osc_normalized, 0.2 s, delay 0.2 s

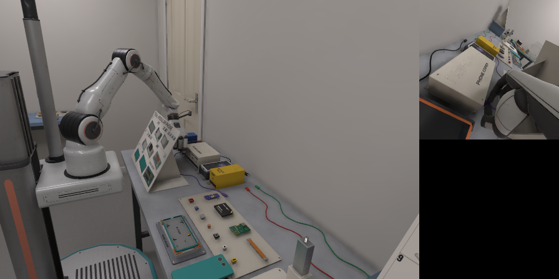R 540 213 34, 1 -2 -100, -8 -100 2, 1, tips 25 51 155, 26 81 157, 9 64 89, -15 61 80, -31 60 72. Base. Camera 96 -1029 590, 42 84 -33, 90 -44 4

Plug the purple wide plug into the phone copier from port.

[0.015, 0.004, 0.000, -0.008, 0.002, -0.030, 1.00, 0.000, 0.000, 0.000, 0.000, 0.000, 0.000, 0.000, 0.000, 0.000, 0.000, 0.000, 0.000, 0.000, 0.000, 0.000, 0.000, 0.000, 0.000]
